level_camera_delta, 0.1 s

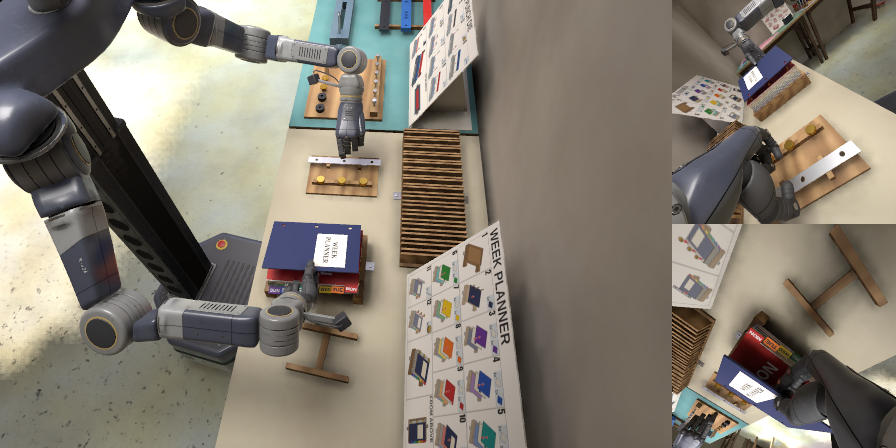R -91 825 427, 9 14 99, -1 99 -14, 0, tips 15 39 124, 23 52 125, 5 52 125, -10 43 56, -22 42 51. L -16 887 825, -1 100 -6, 9 6 99, 20, tips 17 -23 106, 17 -71 107, 6 -44 74, -10 -40 66, -21 -39 59. Base. Camera 956, -4 84 55, 100 5 0

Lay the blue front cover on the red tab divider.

R501502500498499499500t502519493i498491497m500490495r500499500l501500500 L500500500500500500501t500500500i500500500m501500500r500500500l500500500 B500500500
